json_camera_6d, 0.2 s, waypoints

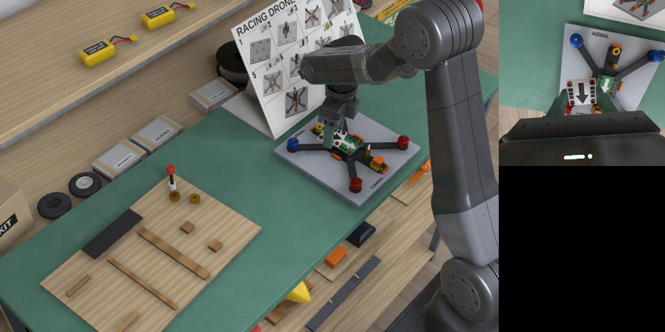R 194 -73 1499, -2 69 73, 47 -64 61, 53. Base. Camera 2004, 1 -69 -73
{"arm": {"position": [0.194, -0.073, 1.499], "rotation": [-0.883, -0.354, 0.307, 0.468, -0.637, 0.613], "gripper": 0.053}, "base": [0.000, 0.000, 0.000]}

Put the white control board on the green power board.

{"arm": {"position": [0.224, -0.089, 1.524], "rotation": [-0.802, -0.444, 0.400, 0.597, -0.579, 0.555], "gripper": 0.043}, "base": [0.000, 0.000, 0.000]}
